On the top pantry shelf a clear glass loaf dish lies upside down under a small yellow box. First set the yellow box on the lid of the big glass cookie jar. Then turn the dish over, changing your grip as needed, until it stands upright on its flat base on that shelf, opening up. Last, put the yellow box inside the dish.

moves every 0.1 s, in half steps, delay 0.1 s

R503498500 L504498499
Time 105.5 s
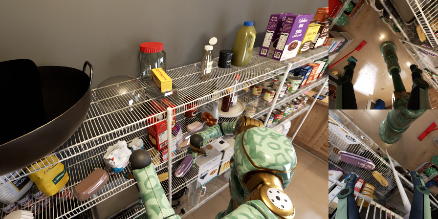C535 R536698400500600500477500403083t500451596i500549597e584670438 L479644327500600500523500597083t500550596i500451597e512614274

R492498486498498510500e492498500
R473498465495496527500e483500496
R457496445491494541500e482514484
R446496427489492553500e487534466
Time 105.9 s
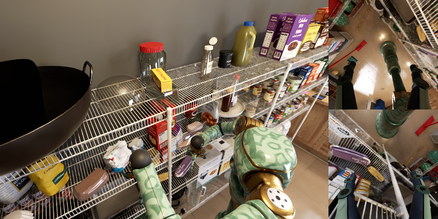C535 R531698395487599497479494402083t500450596i500549597e583669438 L479644328500600500523500597083t500550596i500451597e512614274

R445492420488490560500e498544456
R448488420489488562500
R454478423489486562500
R458464428489486562500
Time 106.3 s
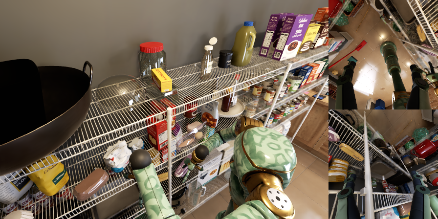C535 R517695375441579484496478403083t500450596i500549597e582679428 L479644327500600500523500597083t500550596i500451597e512614274

R462450432491488560500
R467440435492486562500
R477430440492484562500
R487424441493484561500
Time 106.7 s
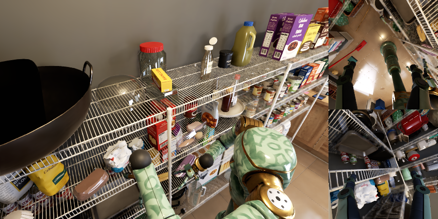C535 R508682360414543472519475405083t500450596i500549597e582684420 L479644327500600500523500597083t500550596i500451597e512614274

R497418443493484561500
R501412448495484562500
R503406451495484562500
R508402452496484561500
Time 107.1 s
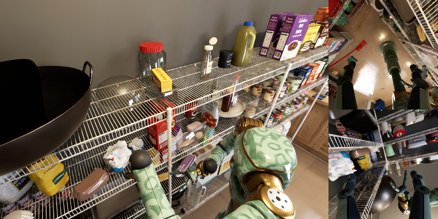C535 R507664349408505461538483409083t500450596i500549597e581687415 L479644327500600500523500597083t500550596i500451597e512614274

R512400454496484561500
R517400457498482562500
R523400460499482561500
R524400461499484558500
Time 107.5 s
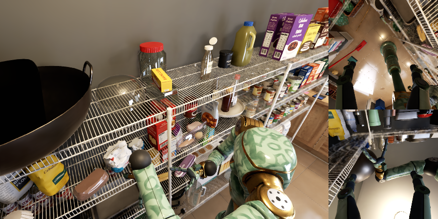C535 R510642339422463450553503415083t500450596i500549597e576688407 L479644327500600500523500597083t500550596i500451597e512614274

R526400460500484559500
R526400460502484561500
R527400461503484560500
R528400463506484560500
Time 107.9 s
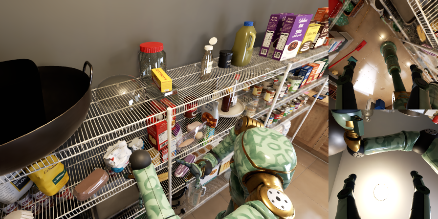C535 R515619330453434441556529422083t500450596i500549597e564687399 L479644327500600500523500597083t500550596i500451597e512614274

R527400461506484560500
R524400459508486558500
R523398454512488554500
R520398451515490552500
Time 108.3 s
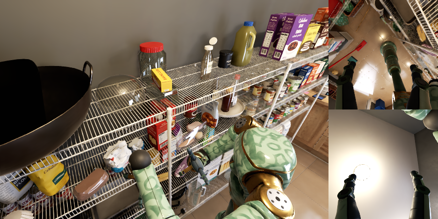C535 R521594318497426433542560432083t500450596i500549597e540671388 L479644327500600500523500597083t500550596i500451597e512614274

R515400448519494550500
R512400445524498549500
R508402447529502546500
R499406449536510545500
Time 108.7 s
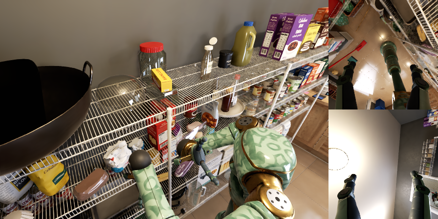C535 R523573305524444421517583447083t500450596i500549597e525643381 L479644327500600500523500597083t500550596i500451597e512614274

R492416456542516543500
R492428464545520537500
R494442481547526530500
R494456497547532527500
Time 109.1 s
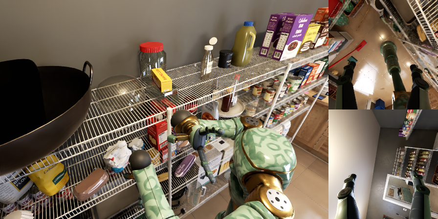C535 R520558297521482404485596478083t500450596i500549597e525609382 L479644327500600500523500597083t500550596i500451597e512614274

R494466514547536525500
R491474525544538522500
R489480535543540520500
R487484539543542520500
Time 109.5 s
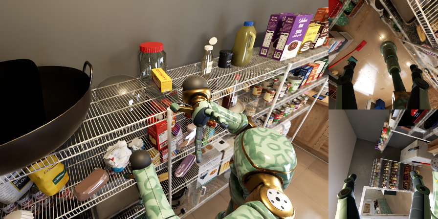C535 R517553301493518402468593519083t500450596i500549597e535586389 L479644327500600500523500597083t500550596i500451597e512614274

R488490543543544520500
R491496546542544519500e542452510
R492498553539546516500e539462510
R493502558538548514500
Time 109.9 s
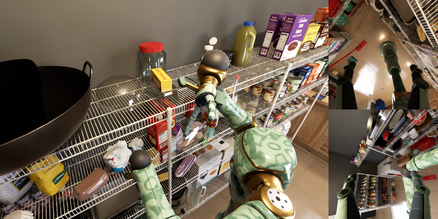C535 R513552310462541417468579553083t500450596i500549597e543577391 L479644327500600500523500597083t500550596i500451597e512614274

R495504562536550516500
R495504565535550514500
R494506568535550514500
R496508569535552514500
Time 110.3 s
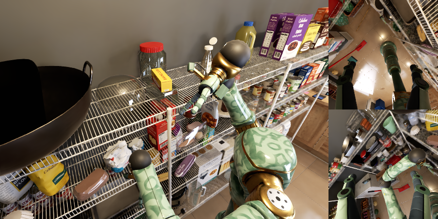C535 R510553324431554451487557581083t500450596i500549597e553569393 L479644327500600500523500597083t500550596i500451597e512614274

R496510569533552515500
R496512572532552514500
R496514575533552513500
R497514576532552511500
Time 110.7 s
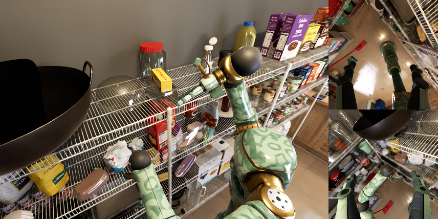C535 R508556342414551503522532592083t500450596i500549597e563563394 L479644327500600500523500597083t500550596i500451597e512614274

R497514579532552511500
R498514583534554510500
R499514585532554508500
R499514585532552508500e516494496
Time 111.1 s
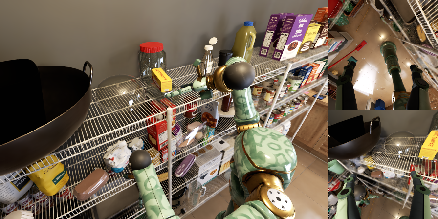C535 R507559361421538549557513581083t500450596i500549597e566562395 L479644327500600500523500597083t500550596i500451597e512614274

R499516585532552511500e513496496
R501516586533552513500e501500499
R501514578529546511500
R502510564524538508500
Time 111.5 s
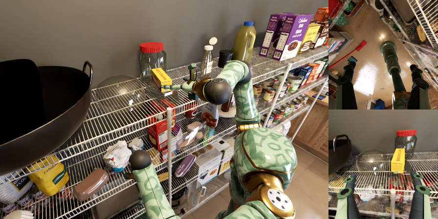C535 R506562378442518579581502559083t500450596i500549597e568561394 L479644327500600500523500597083t500550596i500451597e512614274

R503506541515524505500
R504502516506510503500
R506500503 L504498502
hold
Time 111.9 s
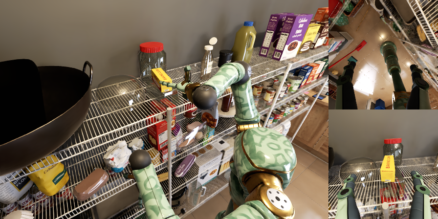C535 R506563385454508589589501546083t500450596i500549597e567562395 L479644327500600500523500597083t500550596i500451597e512614274

hold
hold
hold
R507498505
R508498506
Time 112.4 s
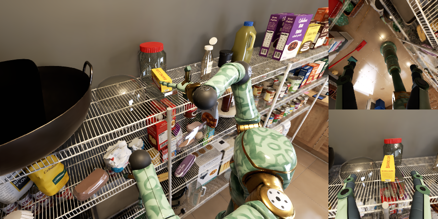C535 R506563385454508589589501546083t500450596i500549597e568562395 L479644327500600500523500597083t500550596i500451597e512614275

hold
hold
hold
R496504520496502498500t500502500i500498500
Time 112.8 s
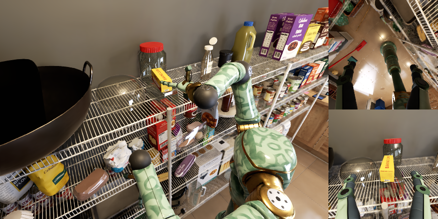C535 R506563385454508588589501546083t500450596i500549597e568562395 L479644327500600500523500597083t500550596i500451597e512614274

R488508541493506495500t500507502i500489503
R483512562490508495500t500503500i500496500
R480516573487510495500t500504501i500495501
R477516576487512495500t500515502i500478501
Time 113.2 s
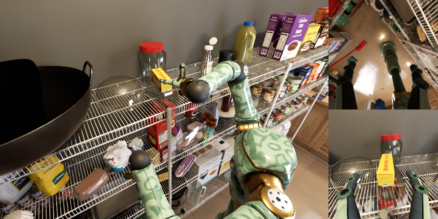C535 R503565395459515590591501542076t500455597i500543598e566563400 L479644327500600500523500597083t500550596i500451597e511614275

R477514573489510494500t500503499i500499499
R482512560489508494500t500500498i500502498
R488510546492506497500t500497498i500506498
R496504525496504498500t500501499i500501498
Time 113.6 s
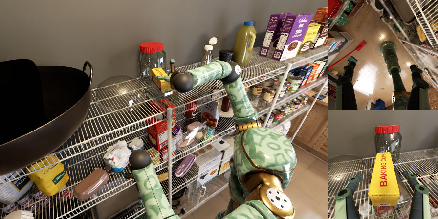C535 R497569410467525591594500534067t500460597i500538598e563567408 L479644327500600500523500597083t500550596i500451597e512614274

Rt500508500i500489500
Rt500502500i500500499
hold
R504500502
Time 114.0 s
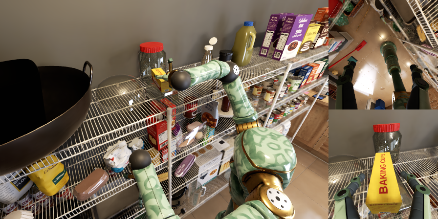C535 R497569411467526591594500534058t500464597i500534597e563567408 L479644327500600500523500597083t500550596i500451597e512614274

hold
R503502503i500501500
R503508506
R501516507
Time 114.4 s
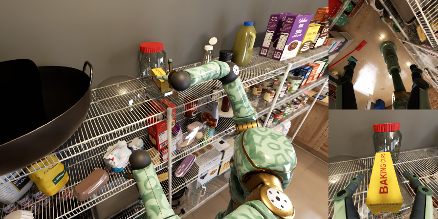C535 R496570411467526591594500534063t500463597i500537596e562567408 L479644327500600500523500597083t500550596i500451597e512614274

R501522510
R501524510
R500520508
R501512507499500501500
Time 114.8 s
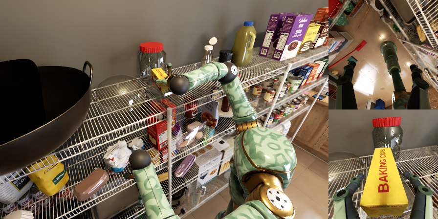C535 R496575413467526591594500534064t500463597i500538597e562568411 L479644327500600500523500597083t500550596i500451597e512614274

hold
R504500502
Rt500505500i500494500
hold
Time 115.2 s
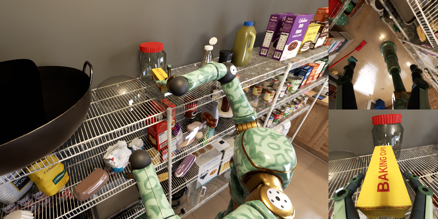C535 R495576413467526591594500534062t500464597i500536597e561569411 L479644327500600500523500597083t500550596i500451597e512614274

Ri500494500
Ri500495500
Ri500494500
Rt500501500i500495500
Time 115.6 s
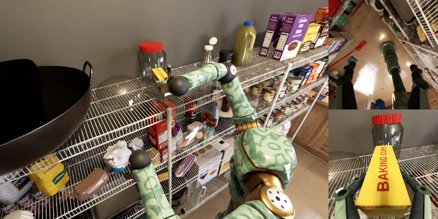C535 R495576413467526591594500534052t500468597i500530597e561569411 L479644327500600500523500597083t500550596i500451597e512614274

Rt500503499i500495500
Rt500499500i500499500
Rt500505500i500489499
Rt500512499i500480496
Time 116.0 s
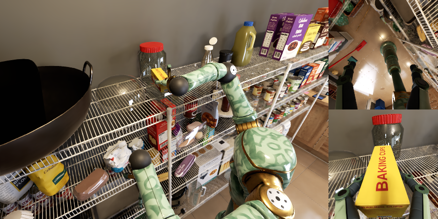C535 R495576413467526591594500534048t500469596i500528597e561569411 L479644327500600500523500597083t500550596i500451597e512614274

R506498500t500518497i500474492
R506488500
R504474502t500519496i500473491
R504462502
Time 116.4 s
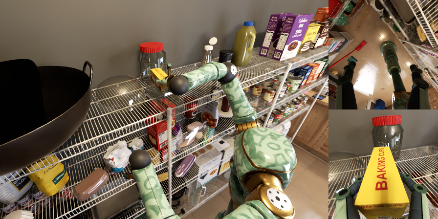C535 R495573413467526591594500534042t500471596i500524596e562568411 L479644327500600500523500597083t500550596i500451597e512614274

R506456500
R506462500
R506470500
R504482502
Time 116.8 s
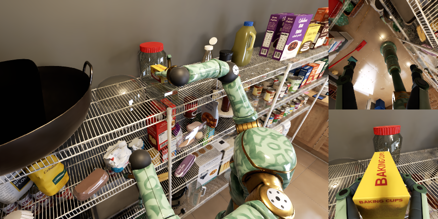C535 R496565413467526591594500534042t500472596i500524596e562567408 L479644327500600500523500597083t500550596i500451597e512614274

hold
hold
R505476512501494501500
R505452523503488503500
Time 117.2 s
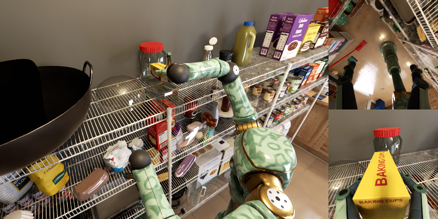C535 R495564414467526591594500534042t500472596i500524596e562567408 L479644327500600500523500597083t500550596i500451597e512614274

R506434536503482503500
R504422545504476504500
R502418555505474506500
R500422559504474504500
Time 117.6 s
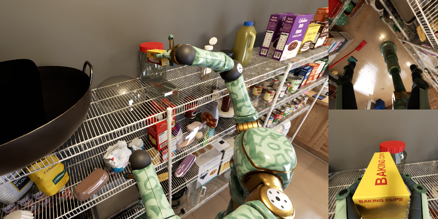C535 R495549422452523585587502548042t500472596i500524596e566566411 L479644327500600500523500597083t500550596i500451597e512614274

R500428565505476506500
R500438574507476505500
R501454584507476505500
R501470589507478505500
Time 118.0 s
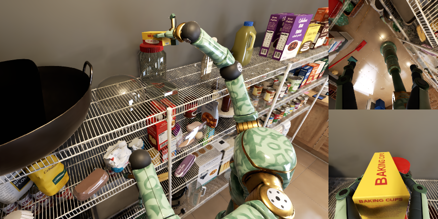C535 R494533440435517574575502566042t500472596i500524596e568568417 L479644327500600500523500597083t500550596i500451597e512614274

R502488593507480502500
R500504595507482502500
R498518589506484503500
R497528579504488502500
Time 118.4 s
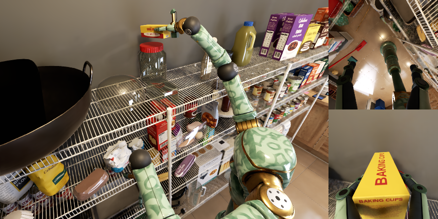C535 R492533460425513565565500576042t500472596i500524596e568574426 L479644328500600500523500597083t500550596i500451597e512614274

R498532551501494501500
R496530522501498501500
R497526506
R497524500
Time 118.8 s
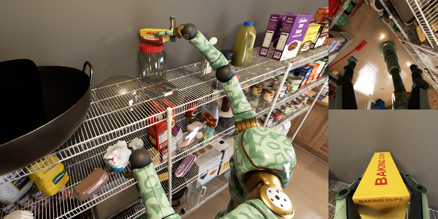C535 R491540468423512563563500578042t500472596i500524596e569578431 L479644328500600500523500597083t500550596i500451597e512614274

R499520499
R501516499
hold
hold
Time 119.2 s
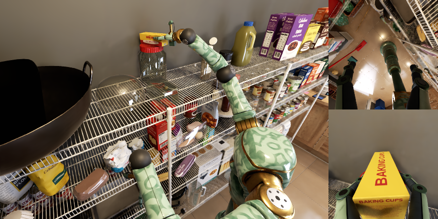C535 R490544469423511563563500578042t500472596i500524596e571580434 L479644328500600500523500597083t500550596i500451597e512614274

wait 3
R503500494
R503498492
R505498493
hold
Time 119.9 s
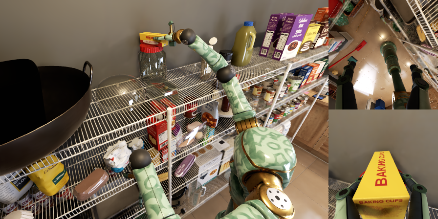C535 R490544468423511563563500578042t500472596i500524596e571580434 L479644328500600500523500597083t500550596i500451597e512614274

hold
Ri500475492
Rt500511500i500481496
Rt500490502i500505503
Rt500467493i500534495
Rt500460485i500543487
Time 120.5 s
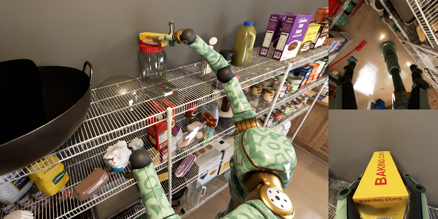C535 R490544468423511563563500578062t500460598i500533599e571580434 L479644328500600500523500597083t500550596i500451597e512614274

Rt500468482i500541481
hold
Rt500494494
hold
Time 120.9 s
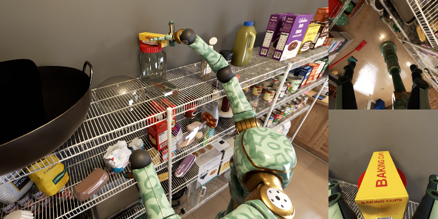C535 R490544468423511563563500578083t500429581i500571582e571580434 L479644328500600500523500597083t500550596i500451597e512614274

R504498496
R513490491499500499500
R523482484
R539476472
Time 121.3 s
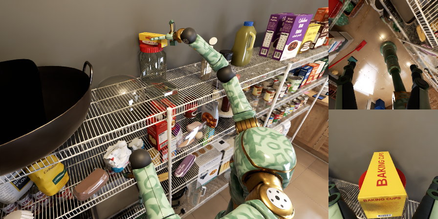C535 R491543467423512563563500578083t500427579i500573580e571580434 L479644328500600500523500597083t500550596i500451597e512614274

R557476458499498501500t500502502i500495504
R563486442497500500500t500505504e533502513
R561502427496502496500t500509508i500495504e519510515
R540522417490504493500t500504504i500495504e497510508
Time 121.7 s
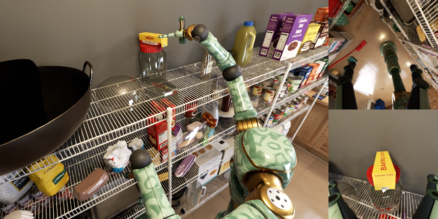C535 R504539454423514562563500578083t500432584i500566586e579580436 L479644328500600500523500597083t500550596i500451597e512614274

R516540411486508488500t500504503e486500497
R501554412485510487500
R498560415485512487500i500498501
R498564418486516488500t500500499i500501499
